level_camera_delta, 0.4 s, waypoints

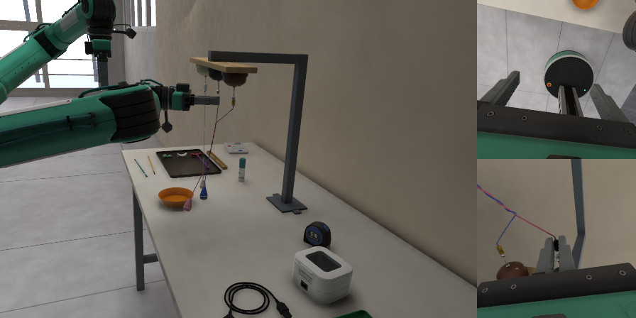R -57 180 1065, 100 0 8, -8 1 100, 8. L -404 148 1128, 0 100 0, 39 0 -92, 110. Camera 548, 2 32 95, 100 -5 0

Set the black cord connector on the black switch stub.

R500497500500500500492 L500500500500500500500
